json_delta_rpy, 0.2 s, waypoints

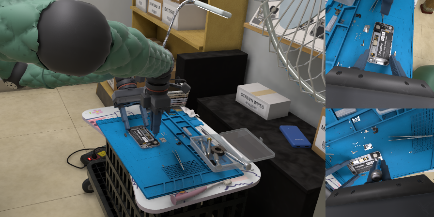R 777 0 68, 0 0 -100, 23 -97 0, 10. L 729 105 24, 22 -64 -74, -94 -33 1, 57. Base. Camera 645 -1005 618, 14 89 -43, 99 -12 6

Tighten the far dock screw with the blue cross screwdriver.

{"right": {"position": {"x": -0.5, "y": -2.5, "z": -1.5}, "rotation": {"roll": 0.4, "pitch": -0.2, "yaw": -35.4}, "grip": 0.00}, "left": {"position": {"x": 0.0, "y": 0.2, "z": -1.9}, "rotation": {"roll": 0.2, "pitch": 0.0, "yaw": 0.1}, "grip": 0.52}, "base": {"forward": -0.3, "left": 0.0, "turn_left": 0.0}}
